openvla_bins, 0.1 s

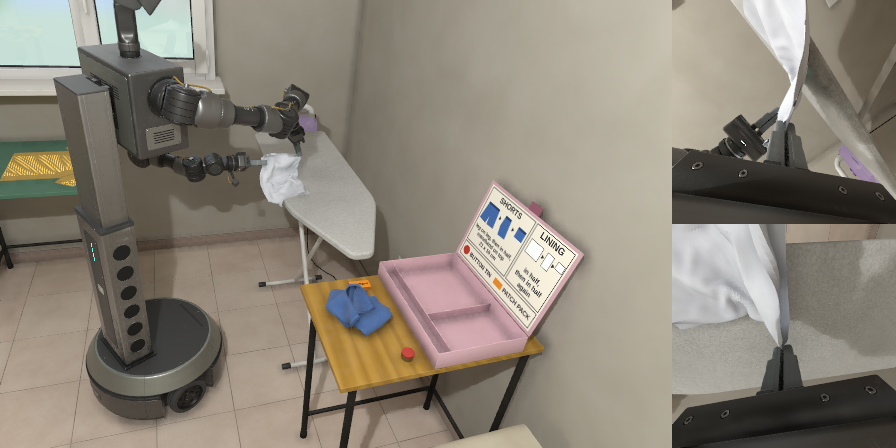R -160 -306 2100, 18 71 68, -46 -55 70, 2. L -302 -256 2044, 91 -7 41, -40 9 91, 2. Base. Camera 1049, 9 -84 -53

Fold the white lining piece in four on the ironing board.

130 129 123 131 127 130 9 129 128 124 139 128 134 0 128 128 128
